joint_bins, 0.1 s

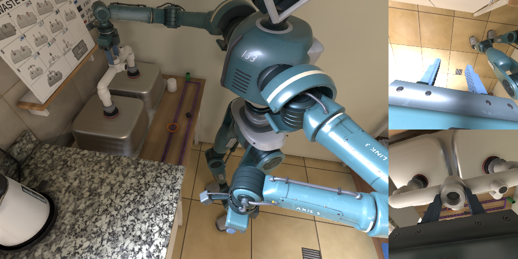R joints 67 55 -52 72 72 -103 35, 520 -439 341, 1 1 -100, -43 -90 -1, 49. L joints 67 104 -80 139 84 -78 5, 244 378 300, 0 -1 -100, -52 -85 0, 53. Torso joints 493. Base. Camera 416 544 927, -19 -62 -77, -96 27 2

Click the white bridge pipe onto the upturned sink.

128 128 128 128 128 128 128 91 128 128 128 128 128 128 128 124 128 128 128 128
